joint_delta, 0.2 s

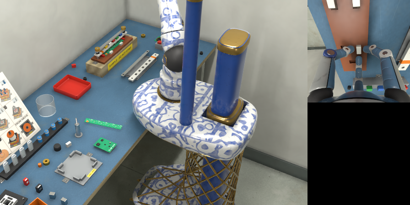R joints 45 42 -20 121 37 25 -63, 237 -334 27, 1 4 -100, 84 -55 -1, 25, tips 0 -21 146, 18 11 146, -17 10 146. Torso joints 579. Base. Camera -530 1265 1275, 37 -67 -64, -87 -48 0

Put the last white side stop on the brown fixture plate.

R500500500500500500500501t500500501i500500500m499501500 B500500500
